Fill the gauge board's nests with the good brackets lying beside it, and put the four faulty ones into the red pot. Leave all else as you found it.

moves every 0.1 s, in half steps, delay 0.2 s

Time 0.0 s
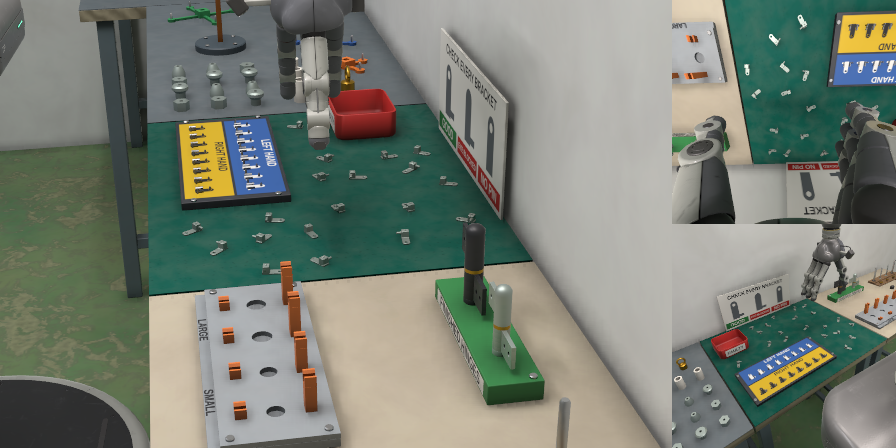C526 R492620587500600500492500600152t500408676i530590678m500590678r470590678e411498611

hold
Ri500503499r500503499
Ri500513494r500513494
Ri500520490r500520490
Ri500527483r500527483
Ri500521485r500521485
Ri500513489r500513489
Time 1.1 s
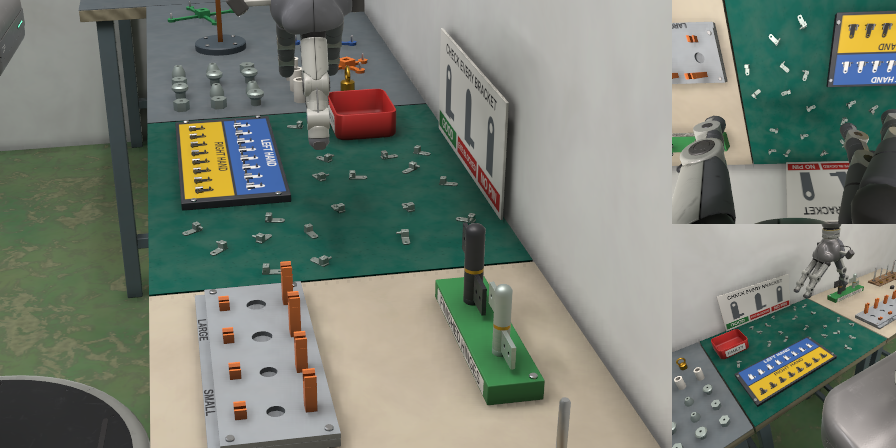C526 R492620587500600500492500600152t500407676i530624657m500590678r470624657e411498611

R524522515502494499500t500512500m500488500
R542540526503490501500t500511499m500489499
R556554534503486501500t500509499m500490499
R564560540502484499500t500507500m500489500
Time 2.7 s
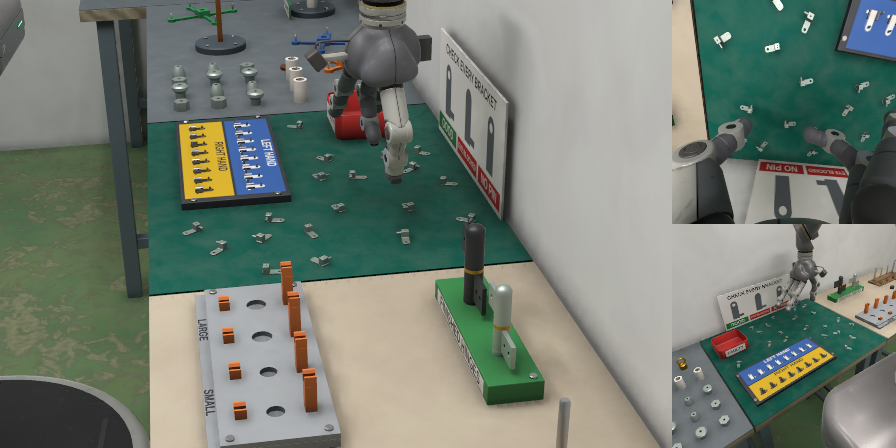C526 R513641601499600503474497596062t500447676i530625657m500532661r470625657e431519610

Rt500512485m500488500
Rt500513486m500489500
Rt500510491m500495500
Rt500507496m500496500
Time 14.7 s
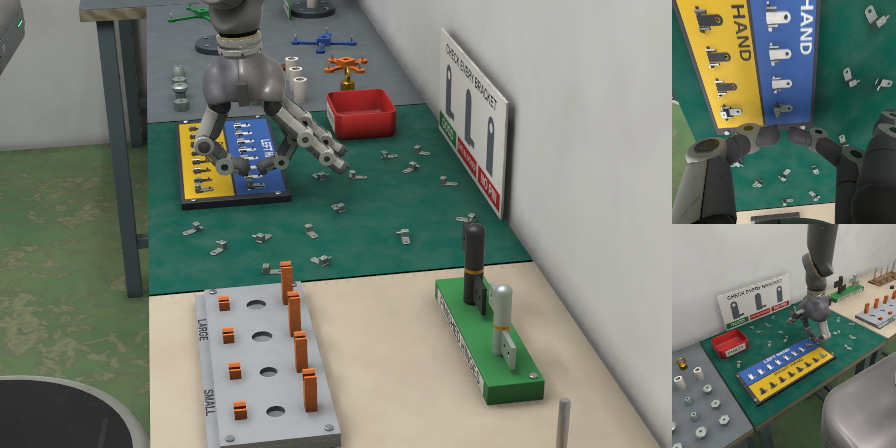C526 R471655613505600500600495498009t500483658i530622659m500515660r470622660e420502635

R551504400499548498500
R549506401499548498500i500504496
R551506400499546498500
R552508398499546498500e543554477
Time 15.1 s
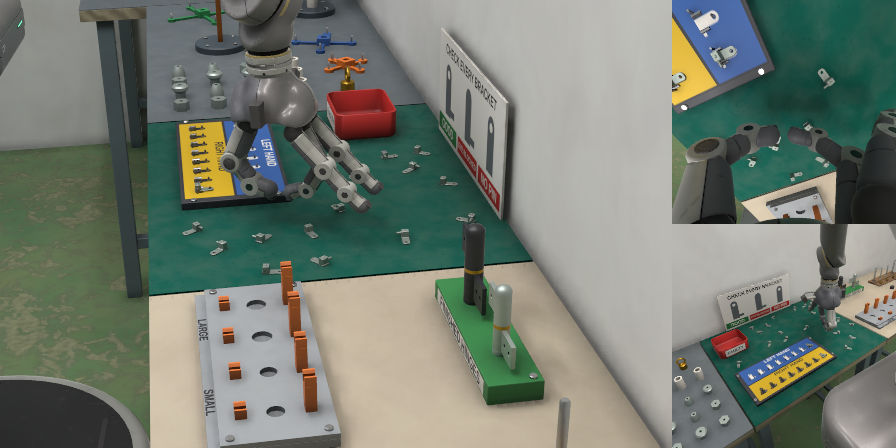C526 R482656591504600498593495462009t500483658i530622659m500515660r470622659e428510629

R548508404500546500500e542558480
R539510423498538501500e532550476
R528510444497526499500e521536480
R514506472499512496500e511518490
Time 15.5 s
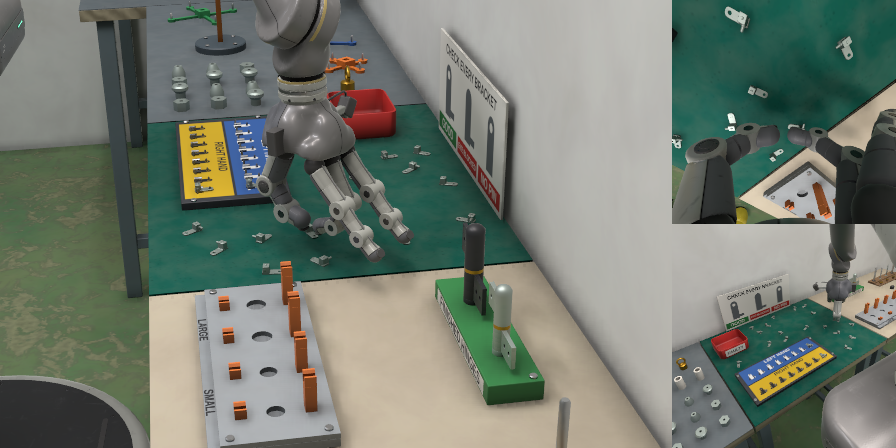C526 R492658570503600497575496434009t500483658i530622659m500515660r470622660e437522623

R504502492499504498500e503504497
Re499498503
hold
R500502500
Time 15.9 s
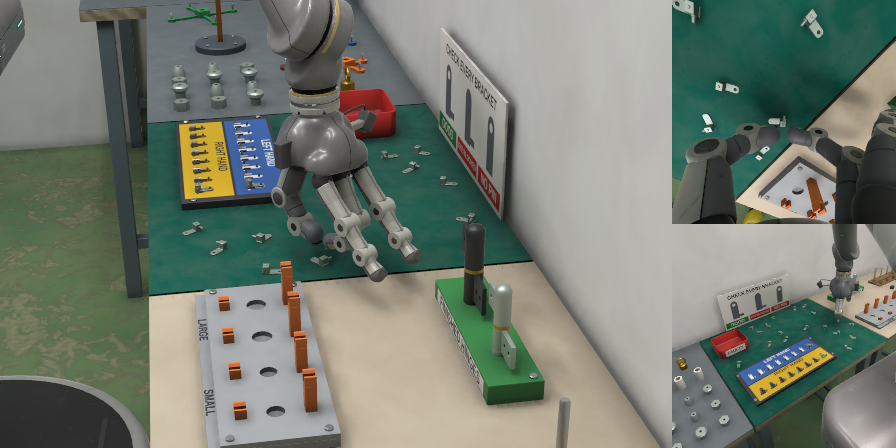C526 R494659567503600496571495429009t500483658i530622659m500515660r470622660e438525622

R498514501
R498528501499498498500
R498524501
R500512500t500504500i500502498m500496500r500503497
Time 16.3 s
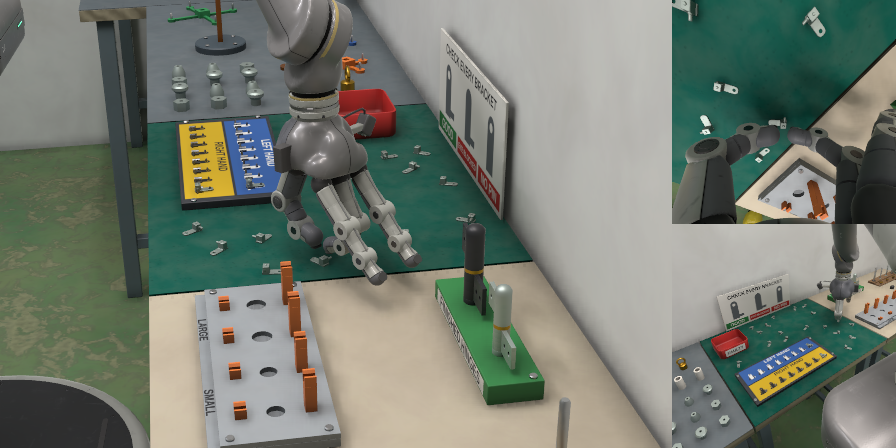C526 R494662567504600496571495430009t500483658i530622659m500515660r470622660e439526621

R501504502t500505500m500495500
R500502500t500505500m500495500
Rt500504500i500503497m500495500
R500498500t500500499m500499499
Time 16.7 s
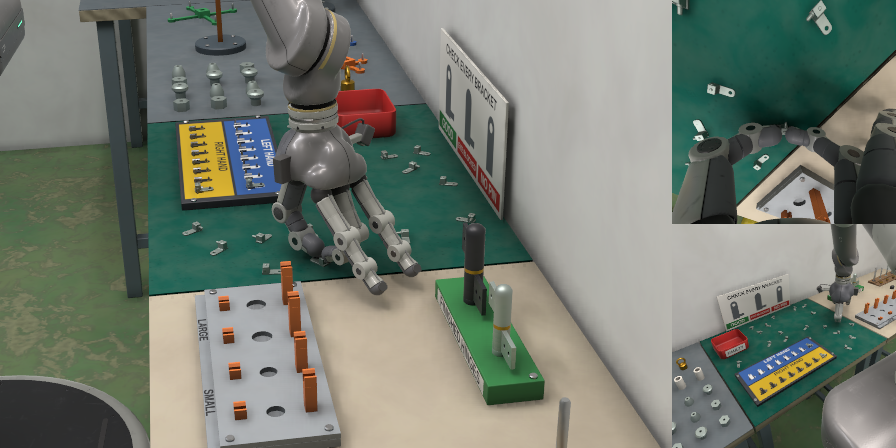C526 R494663567504600496571494430001t500486658i530621660m500511660r470621660e440527621

R500490500t500501498i500501499m500497497r500501499
R499478504500502500500i500499500r500499501
R501472529500510500500t500502499i500498501m500496499r500498502
R506472561501518502500i500499501r500498501
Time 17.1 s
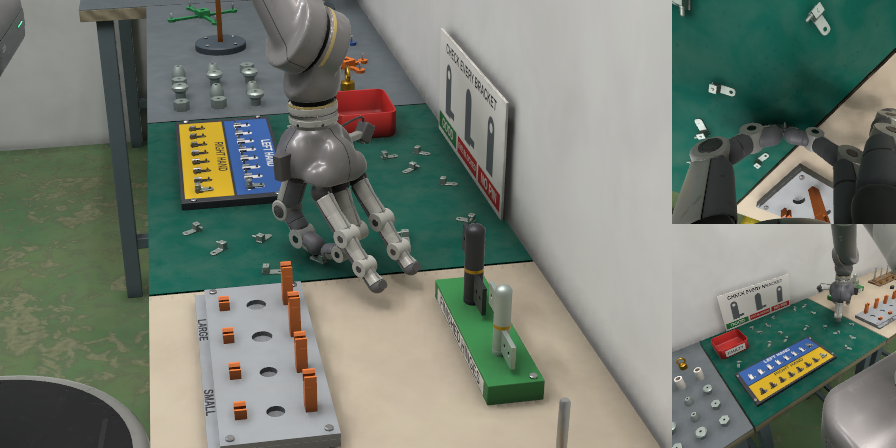C526 R494661567504600496571494430001t500486658i530619662m500510660r470620662e439526622

R511480594501528502500
R514488616501536502500r500498501
R512490623501538502500t500503498i500501499m500497498r500494504
R513488625503538501500
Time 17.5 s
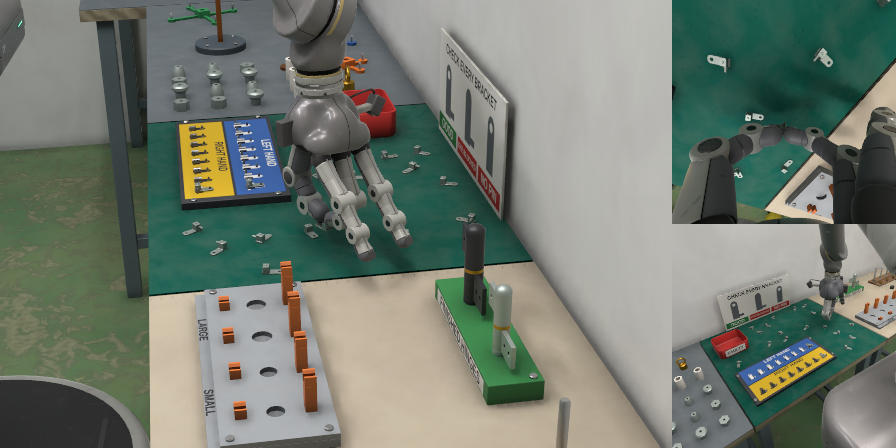C526 R496656586503600496555495417001t500486658i530617664m500510661r470617663e437522637

R513488625503540501500
R512490623503540501500i500498501r500498502e481508595
R512490623503538501500
R515488624500538500500i500497502
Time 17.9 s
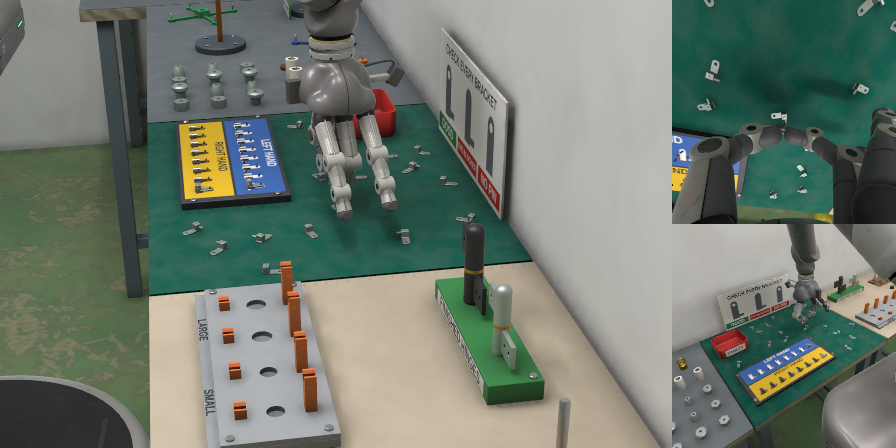C526 R499654613501600497527496404001t500486658i530616664m500510660r470612667e434522657

R514488622500538500500i500496503r500499500
R513490625503538501500
R515490624503538501500
R514492622502540499500
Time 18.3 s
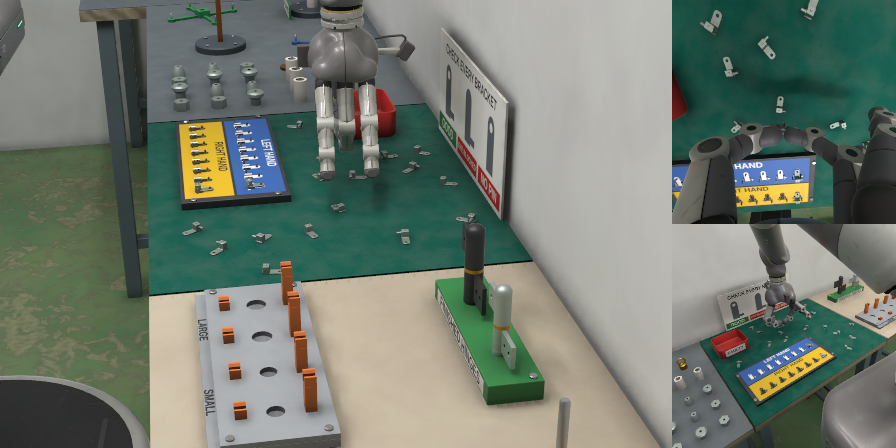C526 R502651641500600497498497400001t500486658i530612667m500510660r470610668e428525675

R512494623502540499500
R512494623502538499500
R514496622502538499500
R513498618502538499500
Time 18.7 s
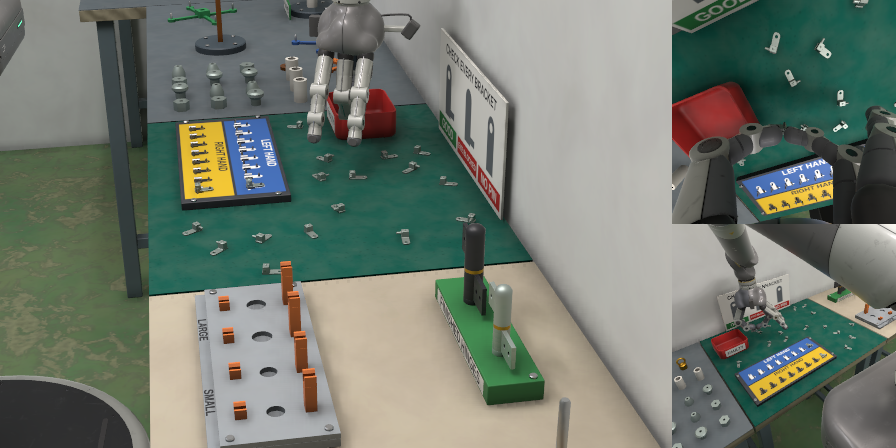C526 R505650668500600498468498405001t500486658i530611668m500510660r470610668e422531690

R509502596502530499500e482538542
R506504568502520499500
R503504535502512499500
hold
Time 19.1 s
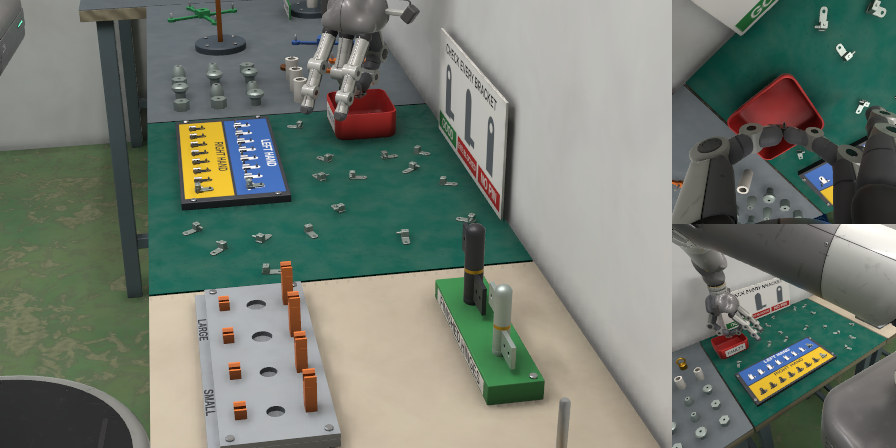C526 R507650689499600499447498415001t500486658i530611668m500510660r470610667e418539699

hold
R501500497502498499500
hold
hold
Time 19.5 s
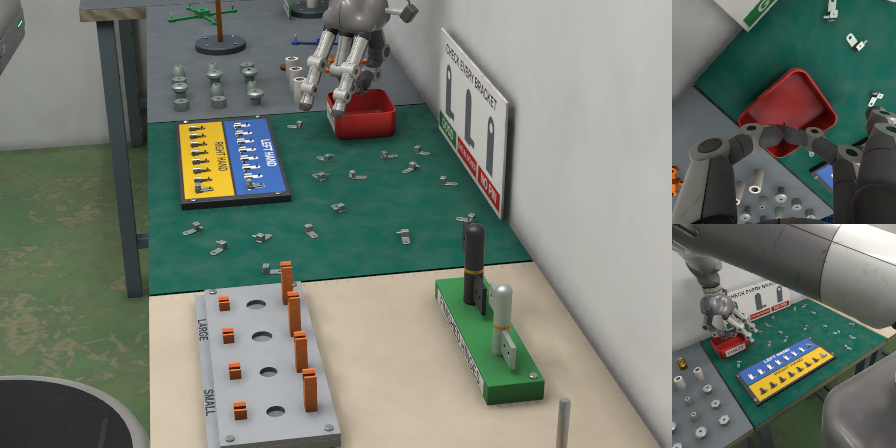C526 R507650691500600499446499416001t500486658i530611668m500510660r470610667e418540699

R497518499
R497536499501502497500
R499546498
R500540500500500500500
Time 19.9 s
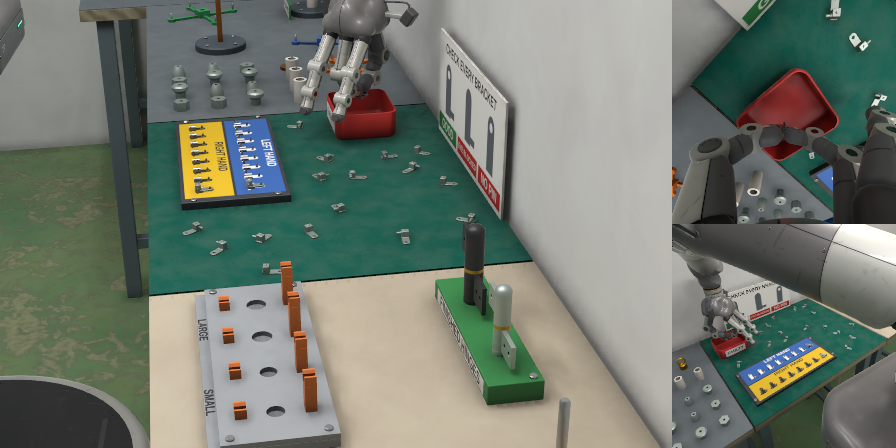C526 R507654691500600500445500416001t500486658i530611668m500510660r470610667e419541700

R500530500
R500520500t500502499m500498499
Rt500501500m500499500
Rt500499500m500501500
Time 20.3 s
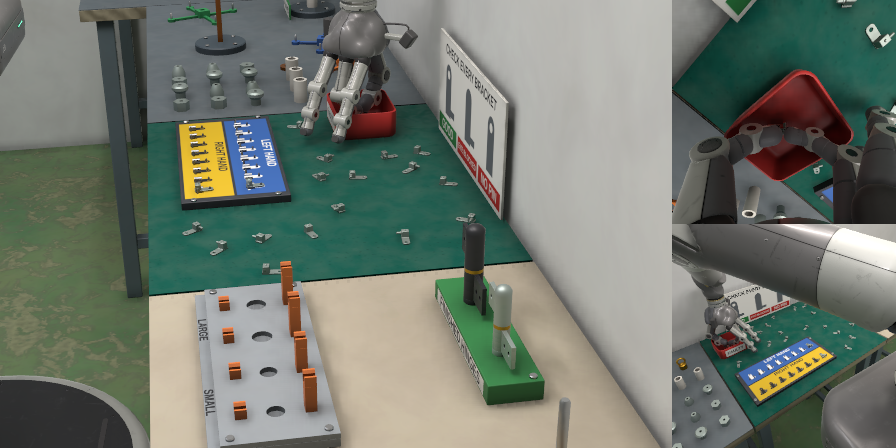C526 R507661691500600500445500416001t500486658i530611668m500510660r470610667e420545700

Rt500497500m500502500
hold
Rt500499500i500506495m500503500r500506496
R500498500t500501500i500507495r500507495
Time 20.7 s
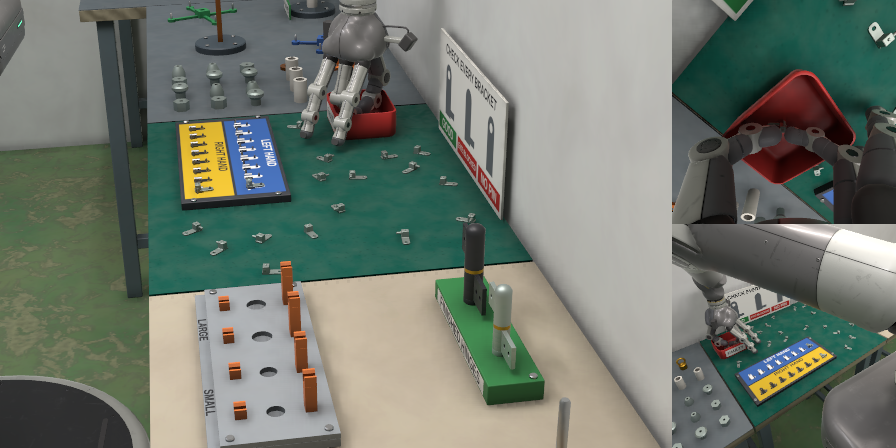C526 R507661691500600500445500416004t500484658i530611668m500511661r470610667e420545700

R499488498
R499474498i500506495r500506495
R500452500i500506495r500506495
R501440496500502500500t500498500i500506495m500502500r500506496
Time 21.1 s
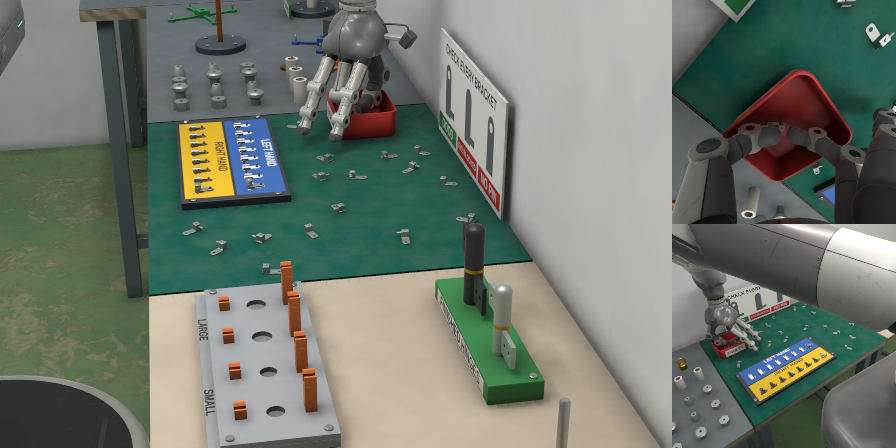C526 R507659690500600500445500416006t500485658i530618663m500513661r470618662e420544700

R507456477498514501500r500504497
R512486449499528503500i500502498
R522510421499544503500r500501499
R527520400497556503500
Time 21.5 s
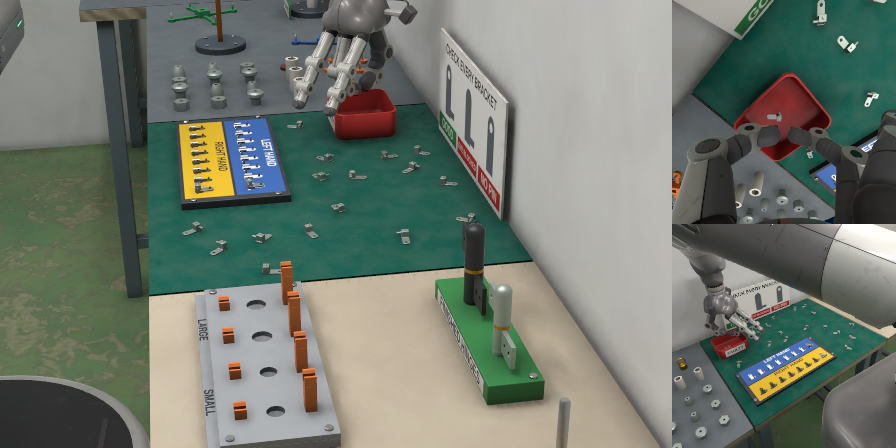C526 R508650685500600499436499423009t500483658i530624658m500515661r470624658e419540698

R527526394497560505500
R527528398497558503500e550548466
R522528415499546503500e539546472
R514524440499532503500e530532475
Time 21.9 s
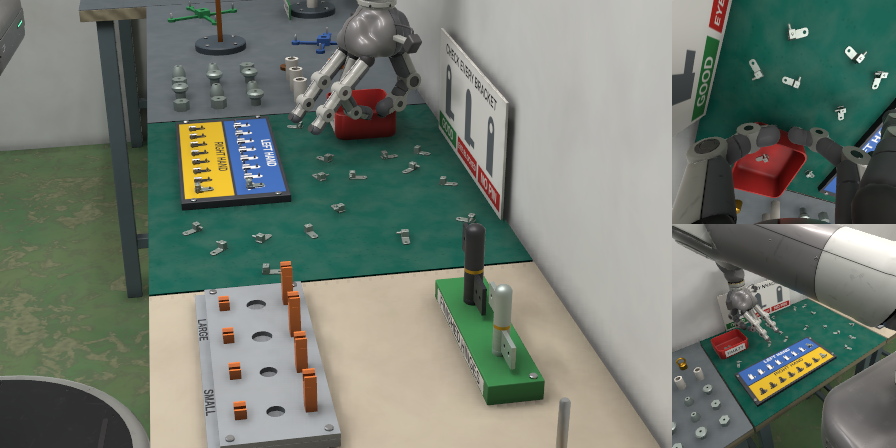C526 R514655663496600498410496458009t500483658i530624657m500515661r470624657e429548691

R508514468498518501500
hold
hold
hold
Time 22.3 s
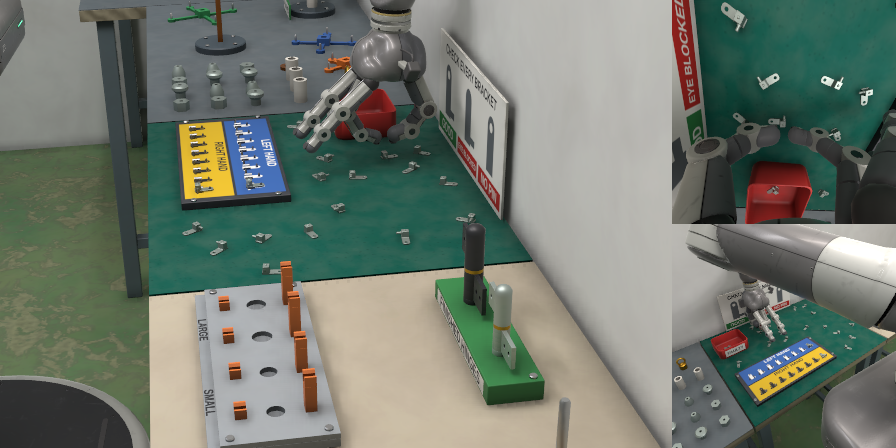C526 R516659654495600498404494472009t500483658i530624657m500515661r470624657e434553687

R500516500
R498530501502498499500
R499526503
R500512500t500505500m500495500
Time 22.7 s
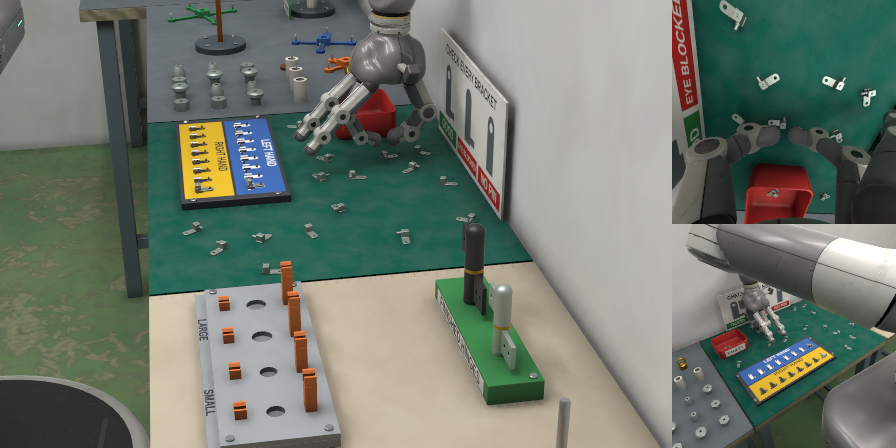C526 R516662655495600498404495471009t500483658i530624657m500515661r470624657e434554687

Rm500494500
Rt500505499m500494499
Rt500504499m500495499
Rt500501499i500499501m500497498r500499501
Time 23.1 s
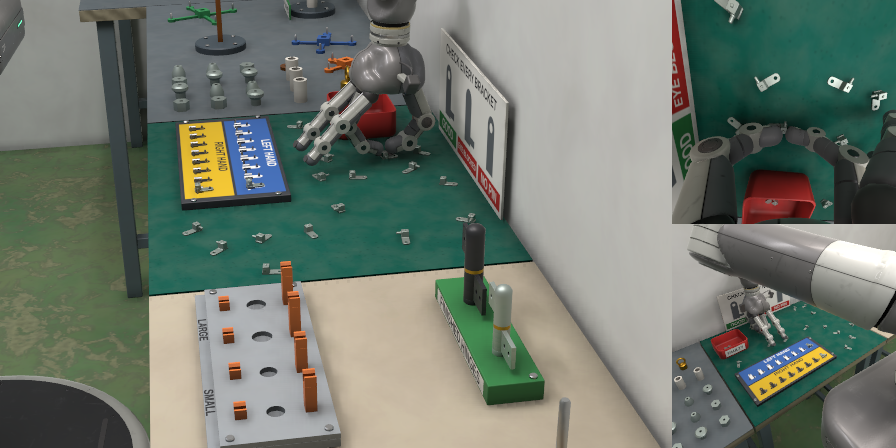C526 R516663655495600499404495471002t500486658i530624657m500511661r470624657e434555687

Ri500494505m500497498r500494505
R500500500t500501498i500493506r500493506
R500490500i500492506r500492506
R495478497i500493506r500492506
R472470486500502500500i500494504r500494505
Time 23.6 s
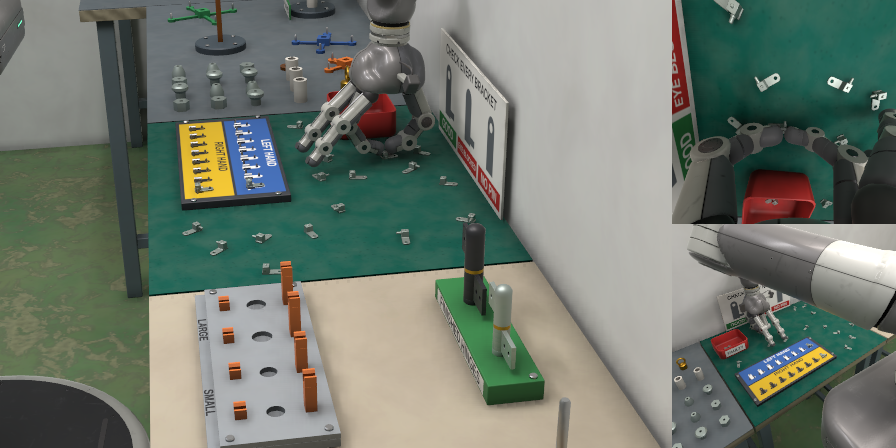C526 R516663655495600499404495471001t500486658i530619662m500510660r470619662e434554687

R445468474500504500500
R416474463500506500500
R395484453500508500500i500499501r500501499
R385492448501510502500e458452520
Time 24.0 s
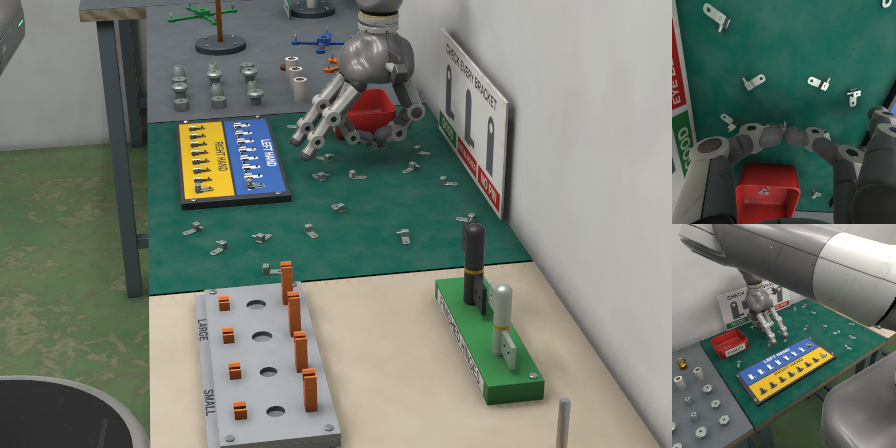C526 R508657651496600499404496473001t500486658i530611667m500510660r470613667e428544691

R383494447499510503500e461456515
R385494448499508503500r500499501e465454508
R388496451499508503500
R409502457499506503500
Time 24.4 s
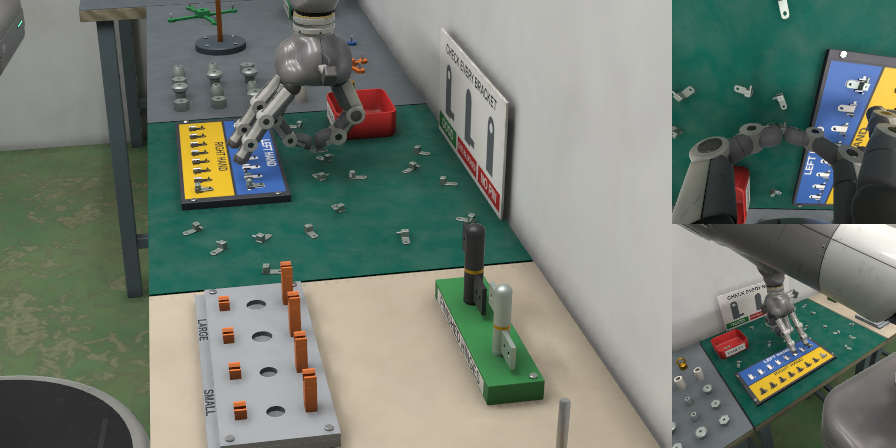C526 R482655640496600499402496480001t500486658i530611668m500510660r470614666e419533694

R435506469499504503500r500501499
R467506484
hold
Rr500499500
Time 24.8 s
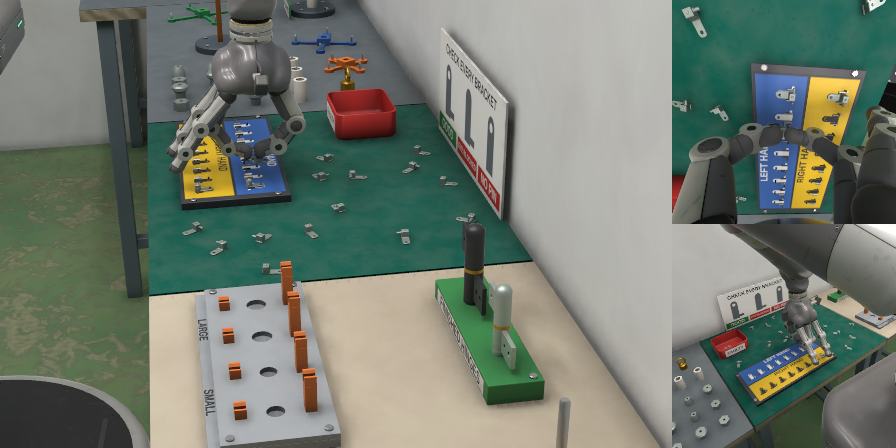C526 R464656632496600499401496484001t500486658i530611668m500510660r470613667e416528693

hold
R500502500r500497502
R499512498
R499522496501502502500
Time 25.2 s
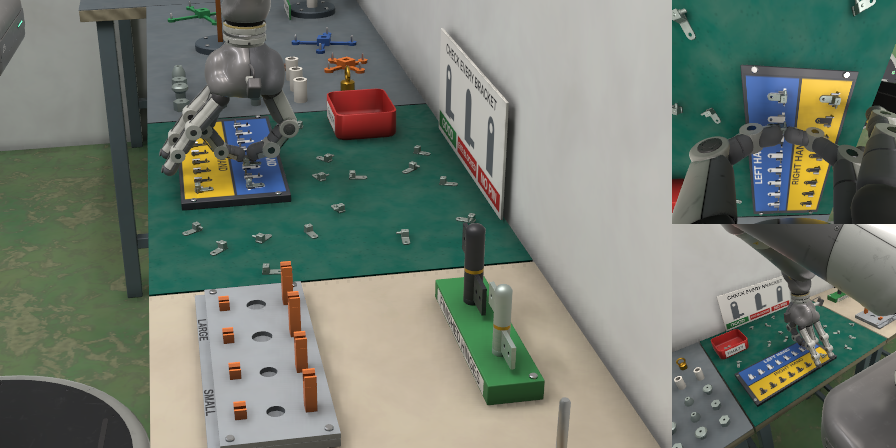C526 R464656632495600499401495484001t500486658i530611668m500510660r470612667e416528693

R501522497
R500514500500500500500
R498508501
Rt500501499m500498499
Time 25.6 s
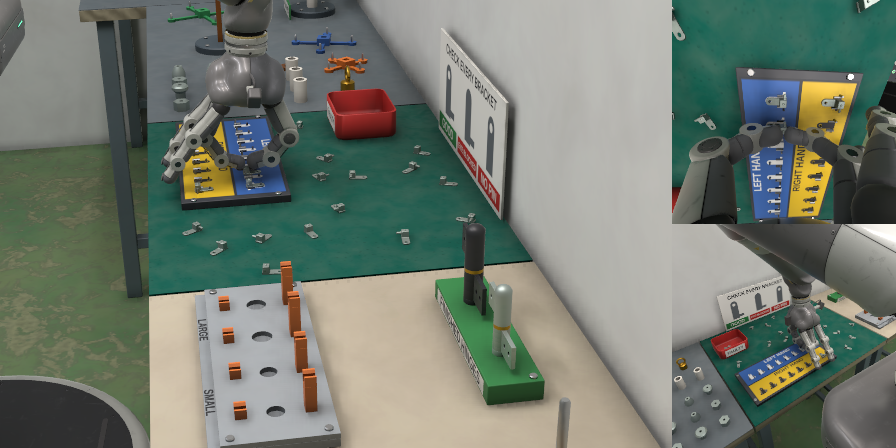C526 R464660631494600499401494485001t500486658i530611668m500510660r470610668e419531693

Rt500501500m500499500
Rt500499500m500501500
Rt500498500m500503500
Rt500496500m500504500
Rt500497500
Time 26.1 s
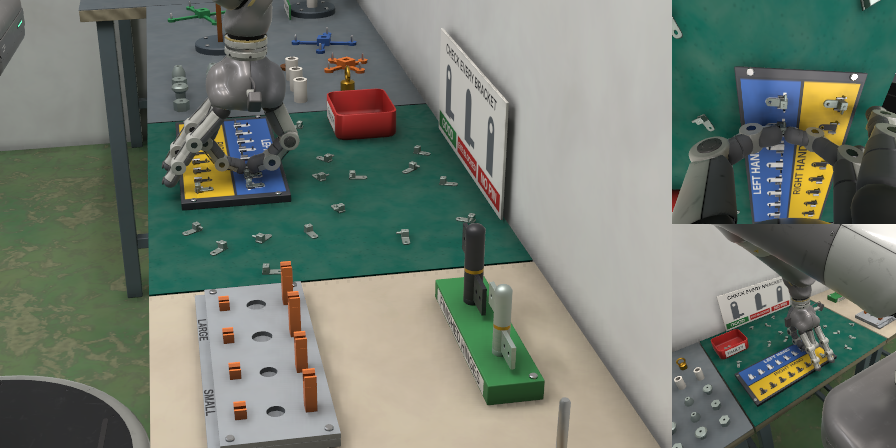C526 R464660631494600499401494485002t500485658i530611668m500511660r470610668e419531693

Rt500499500i500505496m500503500r500505496
Ri500509493r500510493
R502498499i500511492m500501500r500511492
R500488500i500508493r500508493
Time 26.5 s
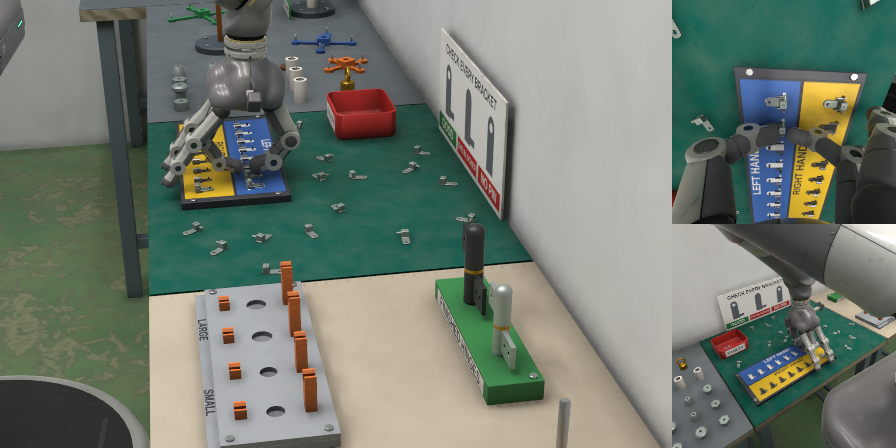C526 R464660631494600499401494485009t500483658i530613666m500515660r470613666e419531693

R501478496500498500500i500505496r500504496
R504474475500488500500r500504497
R508474449500474500500i500502498
R515486419500460500500
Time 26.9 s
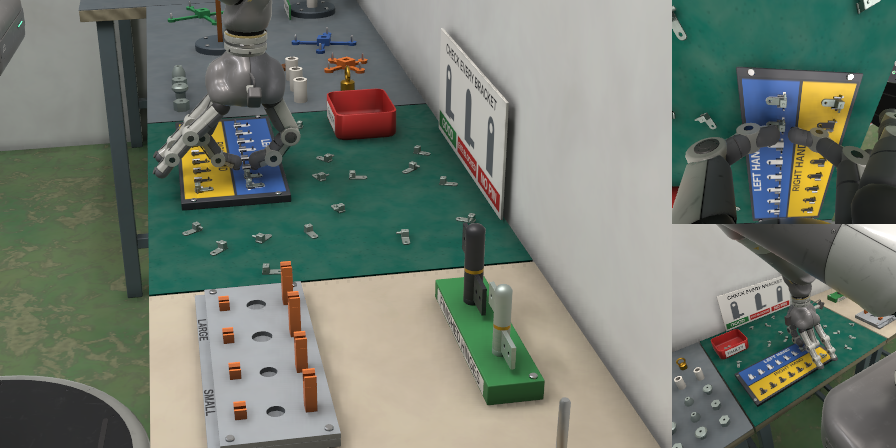C526 R464657630495600499402494483009t500483658i530624658m500515660r470620661e418528691

R517498401500450500500
R519504394500446500500
R517506395500446500500
R517508393499444498500
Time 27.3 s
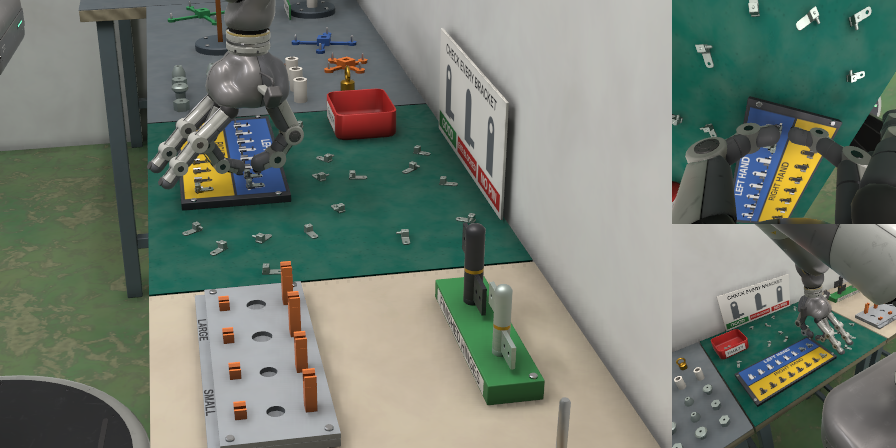C526 R467655612495600497412494452009t500483658i530624657m500515660r470625657e428525675

R518510397499446498500
R514510415500458500500
R509510440500470500500
R505508471497484499500
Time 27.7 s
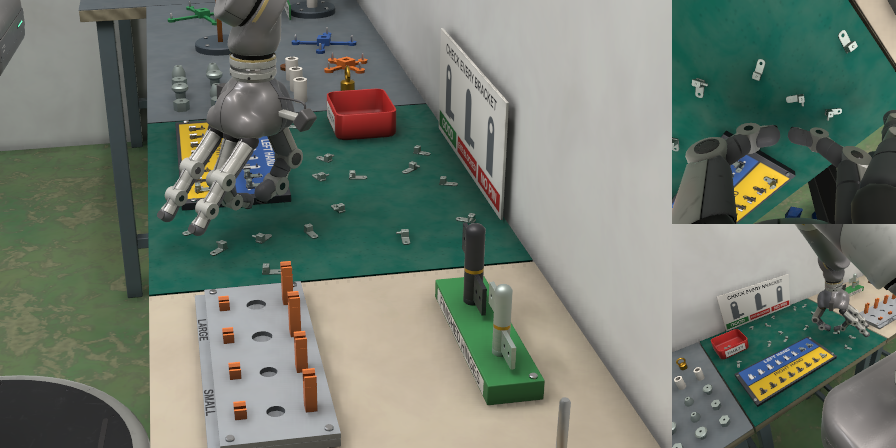C526 R471657589496600496439495421009t500483658i530625657m500515660r470625657e436524655

hold
hold
hold
R500514500502500499500
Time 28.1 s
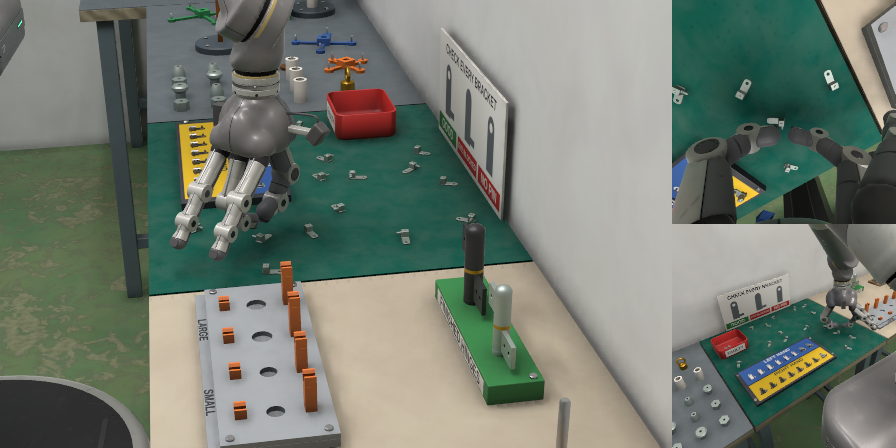C526 R472658583497600495447494415009t500483658i530625657m500515660r470625657e437525652

R502528499
R502526499
R502512499t500504500m500496500
R500504500t500505500m500495500
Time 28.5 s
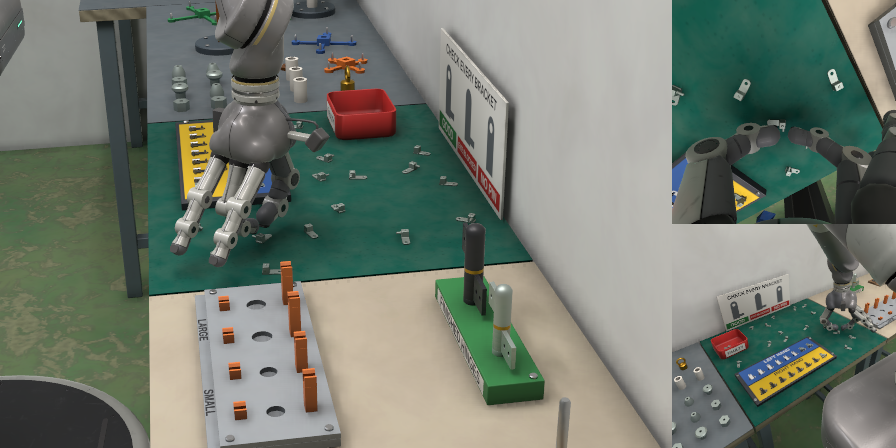C526 R472662583497600496447495415009t500483658i530625657m500515660r470625657e439527650

Rm500495500e500504506
Rt500504500m500495500
R500498500t500499500m500499500
R500488500t500501499i500497503m500497498r500496503
